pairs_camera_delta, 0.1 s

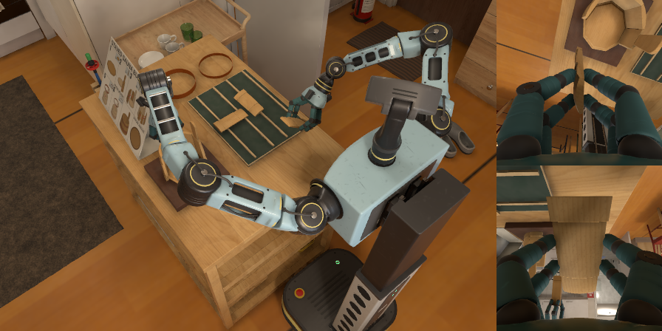R 175 -153 1449, -51 76 40, 60 64 -48, 51, tips 19 -33 131, 19 34 131, -19 33 131, -19 -33 131. L -242 -84 1265, 3 60 80, 56 -67 48, 4, tips 19 10 131, 19 -10 130, -19 -9 131, -19 10 130. Base. Camera 1328, -5 -57 -82

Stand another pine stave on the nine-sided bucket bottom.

R: position x=+1 y=-1 z=+1 rotation rx=-0.1 ry=+0.0 rz=+0.0 grip=-15 thumb thumb_x=+0 thumb_y=+4 thumb_z=+0 index index_x=+0 index_y=-7 index_z=-1 middle middle_x=+0 middle_y=-6 middle_z=-1 ring ring_x=+0 ring_y=+6 ring_z=-1 | L: position x=+1 y=-1 z=+1 rotation rx=-0.1 ry=+0.0 rz=+0.0 grip=-4 thumb thumb_x=+0 thumb_y=-13 thumb_z=-5 index index_x=+0 index_y=+24 index_z=-14 middle middle_x=+0 middle_y=+25 middle_z=-14 ring ring_x=+0 ring_y=-23 ring_z=-13 | base forward=+0 left=+0 turn_left=+0.0
